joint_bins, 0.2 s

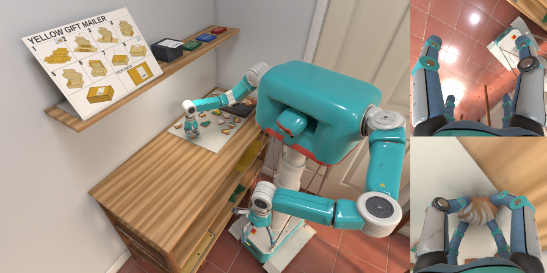R joints -13 38 20 101 40 -99 57, 255 -561 844, 0 0 -100, 36 -93 0, 42, tips 0 -27 124, 33 0 123, 0 29 123, -33 0 123. L joints 71 38 -78 92 -101 79 -23, 462 139 952, 0 0 -100, 0 -100 0, 126, tips 0 73 123, 73 0 123, 0 -73 123, -73 0 123. Torso joints 557. Base. Camera 851 364 1797, -45 -60 -66, -77 63 -5

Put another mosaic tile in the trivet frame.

128 128 128 128 128 128 128 50 128 138 125 113 128 123 128 115 123 143 128 123 128 128 128 128 128 128 128 255 128 128 128 128 128 128 128 128 128 128 128 128 128 128 128 128
